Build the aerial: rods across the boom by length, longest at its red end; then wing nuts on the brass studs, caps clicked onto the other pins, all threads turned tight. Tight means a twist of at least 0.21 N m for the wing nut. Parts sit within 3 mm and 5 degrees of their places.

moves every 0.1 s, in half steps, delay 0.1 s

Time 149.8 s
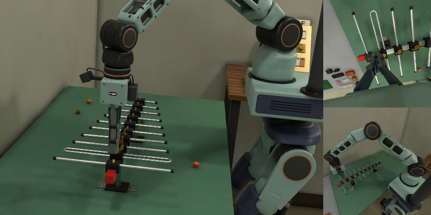C519 R477629543501600500508500600000e528516603

R512500555
R536500543
R552500513
R554500486
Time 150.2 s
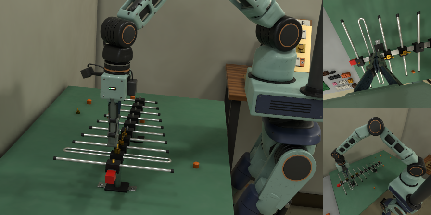C519 R481628553500600500508500600000e531509608

R540500460
R517500447
R488502447
R464502457
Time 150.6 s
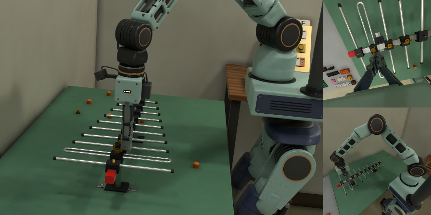C519 R488628544500600500508500600000e532511602

R448500485
R445500510
R459500538
R483500553
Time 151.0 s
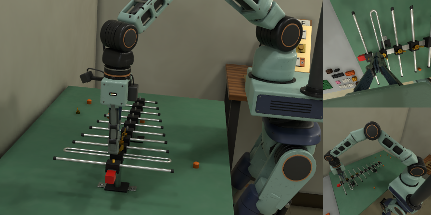C519 R478629543501600500508500600000e528516602

R510500553
R534502544e513462530
R550500514e518468515
R552498493
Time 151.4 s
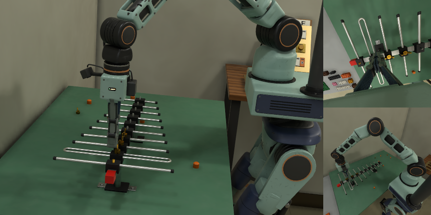C519 R481629552500600500508500600000e530509608

R532488487
R505478493500500500532
R485482489500500500500
R479490478
